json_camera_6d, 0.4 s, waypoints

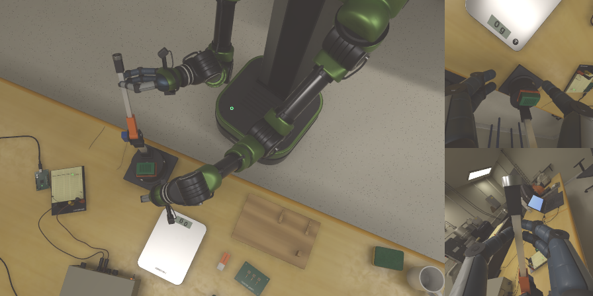R -265 -180 1049, -100 7 -1, -5 -56 82, 8, tips 0 -14 145, 12 11 146, -12 11 146. L -184 153 1209, -18 17 97, -97 13 -20, 75, tips 0 47 145, 12 -46 147, -12 -46 147. Base. Camera 2130, 0 -28 -96
{"right": {"position": [-0.265, -0.180, 1.049], "rotation": [-0.051, -0.822, -0.567, -0.050, -0.565, 0.824], "gripper": 0.008, "thumb": [0.000, -0.014, 0.145], "index": [0.012, 0.011, 0.146], "middle": [-0.012, 0.011, 0.146]}, "left": {"position": [-0.184, 0.153, 1.209], "rotation": [0.160, 0.977, -0.144, -0.971, 0.129, -0.203], "gripper": 0.075, "thumb": [0.000, 0.047, 0.145], "index": [0.012, -0.046, 0.147], "middle": [-0.012, -0.046, 0.147]}, "base": [0.000, 0.000, 0.000]}

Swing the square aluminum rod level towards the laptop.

{"right": {"position": [-0.336, -0.184, 1.089], "rotation": [-0.376, -0.862, -0.340, -0.253, -0.258, 0.932], "gripper": 0.000, "thumb": [0.000, -0.003, 0.140], "index": [0.012, 0.003, 0.143], "middle": [-0.012, 0.003, 0.143]}, "left": {"position": [-0.185, 0.152, 1.208], "rotation": [0.160, 0.977, -0.144, -0.971, 0.129, -0.203], "gripper": 0.076, "thumb": [0.000, 0.047, 0.145], "index": [0.012, -0.045, 0.147], "middle": [-0.012, -0.045, 0.147]}, "base": [0.000, 0.000, 0.000]}
